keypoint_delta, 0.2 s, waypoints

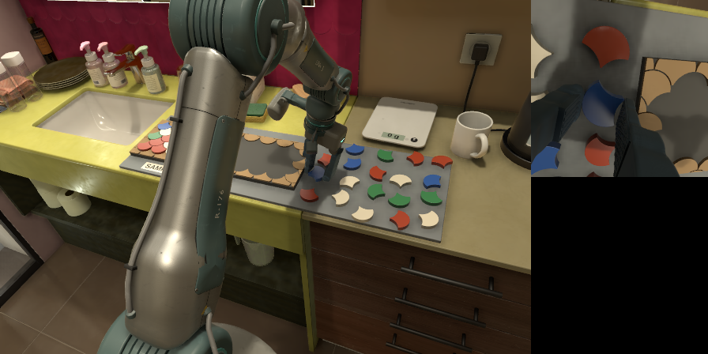R 40 630 723, -16 98 11, -80 -19 57, 37. Base. Camera 1500, -8 67 74, 99 12 0

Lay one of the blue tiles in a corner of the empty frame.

R475488518494499503520502514 B500500500
